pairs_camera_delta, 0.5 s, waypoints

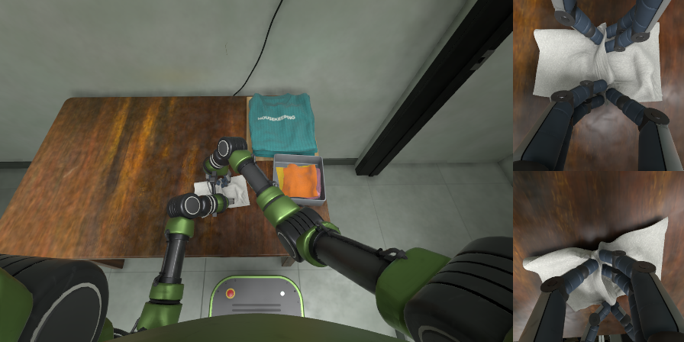R -144 46 937, 2 53 85, 100 -2 -1, 0, tips 0 -8 145, 12 8 147, -12 7 147. L -141 112 886, -4 5 100, 100 -2 4, 0, tips 0 18 143, 12 3 145, -12 2 144. Base. Head 0 60. Camera 868, 0 -50 -87

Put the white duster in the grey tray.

R: position x=+22 y=-78 z=-104 rotation rx=+3.6 ry=+0.1 rz=+0.0 thumb thumb_x=+0 thumb_y=+16 thumb_z=-8 index index_x=+0 index_y=-12 index_z=-5 middle middle_x=+0 middle_y=-15 middle_z=-7 | L: position x=+18 y=-74 z=-96 rotation rx=+2.1 ry=+0.3 rz=+0.9 thumb thumb_x=+0 thumb_y=-11 thumb_z=-4 index index_x=+0 index_y=+8 index_z=-4 middle middle_x=+0 middle_y=+7 middle_z=-3 | base forward=+0 left=+0 turn_left=+0.0 | head pan=+0.2 tilt=+0.0
